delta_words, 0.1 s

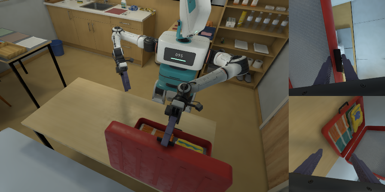R -94 700 812, 27 67 -69, 24 -74 -62, 90. L 94 546 314, -39 29 -87, -12 -96 -27, 30. Base. Camera 968, 2 69 73, 100 -3 0

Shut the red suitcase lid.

R right 0 L right 9 down 4 away 18 tipaway 0 close 6
